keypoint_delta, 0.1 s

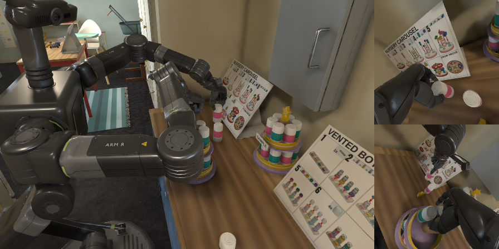R 0 449 766, 0 100 0, 72 0 69, 30, tips 15 15 124, 15 78 125, 6 44 65, -10 42 58, -22 41 52. L 137 521 990, 1 100 -1, -79 0 -61, 22, tips 15 -20 124, 15 -71 125, 6 -44 69, -10 -40 62, -21 -40 56. Base. Camera 675, -1 53 85, 100 2 0

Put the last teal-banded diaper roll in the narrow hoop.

R506479472494500496505500502t500496500i500504500m500500507r500499506l501499505 L468465470513501506484501494t502487497i502513497m500500497r500500498l500500498 B500500500
